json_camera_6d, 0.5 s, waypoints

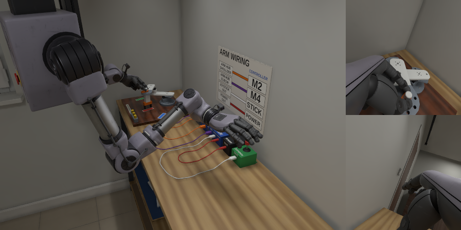R 249 88 883, 61 78 -11, 26 -33 -91, 96, tips 15 -12 123, 26 105 124, 5 106 125, -16 106 122, -40 102 103. L -164 -156 1572, 76 64 9, -14 29 -95, 4, tips 14 -32 124, 21 -56 127, 5 -45 63, -12 -43 56, -28 -41 50. Base. Camera 707, -4 -89 -46
{"right": {"position": [0.249, 0.088, 0.883], "rotation": [0.746, -0.526, 0.407, 0.263, -0.329, -0.907], "gripper": 0.096, "thumb": [0.015, -0.012, 0.123], "index": [0.026, 0.105, 0.124], "middle": [0.005, 0.106, 0.125], "ring": [-0.016, 0.106, 0.122], "little": [-0.040, 0.102, 0.103]}, "left": {"position": [-0.164, -0.156, 1.572], "rotation": [0.632, -0.709, -0.313, -0.139, 0.294, -0.946], "gripper": 0.004, "thumb": [0.014, -0.032, 0.124], "index": [0.021, -0.056, 0.127], "middle": [0.005, -0.045, 0.063], "ring": [-0.012, -0.043, 0.056], "little": [-0.028, -0.041, 0.050]}, "base": [0.000, 0.000, 0.000]}

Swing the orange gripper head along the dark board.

{"right": {"position": [0.249, 0.088, 0.883], "rotation": [0.746, -0.526, 0.407, 0.263, -0.330, -0.907], "gripper": 0.096, "thumb": [0.015, -0.012, 0.123], "index": [0.026, 0.105, 0.124], "middle": [0.005, 0.106, 0.125], "ring": [-0.016, 0.106, 0.122], "little": [-0.040, 0.102, 0.103]}, "left": {"position": [-0.163, -0.156, 1.572], "rotation": [0.632, -0.709, -0.313, -0.139, 0.294, -0.946], "gripper": 0.019, "thumb": [0.015, -0.022, 0.124], "index": [0.022, -0.069, 0.125], "middle": [0.005, -0.044, 0.068], "ring": [-0.012, -0.041, 0.061], "little": [-0.028, -0.040, 0.054]}, "base": [0.000, 0.000, 0.000]}
